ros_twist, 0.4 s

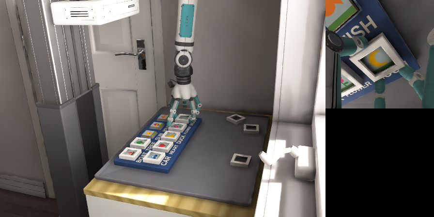R 380 118 46, 0 0 -100, 100 0 0, 63, tips 0 -40 147, 104 -34 137, 23 31 147, -23 32 147, -102 -33 138. Camera 790 -1118 612, -35 86 -37, 93 36 -6

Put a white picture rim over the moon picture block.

twist: {linear: {x: 0.000, y: 0.000, z: -0.009}, angular: {x: 0.00, y: 0.00, z: 0.00}}
gripper: {position: 0.059}
thumb: {thumb_x: 0.000, thumb_y: 0.000, thumb_z: 0.000}
index: {index_x: 0.005, index_y: -0.001, index_z: -0.005}
middle: {middle_x: -0.001, middle_y: 0.003, middle_z: -0.001}
ring: {ring_x: 0.000, ring_y: 0.000, ring_z: 0.000}
little: {little_x: -0.008, little_y: -0.002, little_z: -0.006}
